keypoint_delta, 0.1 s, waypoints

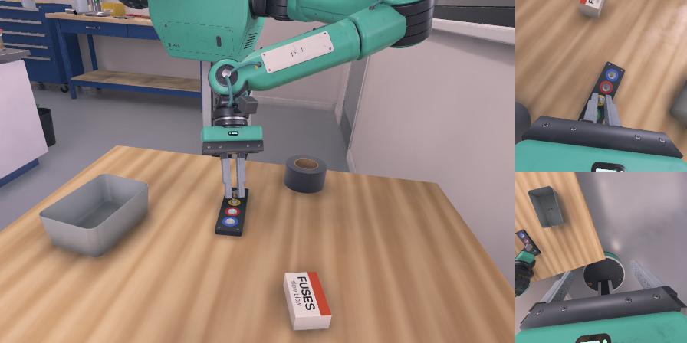R -369 27 656, 0 100 0, -96 0 29, 110. L -23 320 511, 11 86 -50, -97 -1 -23, 13. Camera 353, 3 47 88, 100 -6 0

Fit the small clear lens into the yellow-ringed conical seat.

R499500500501500500501500500 L500507500505499501496499499
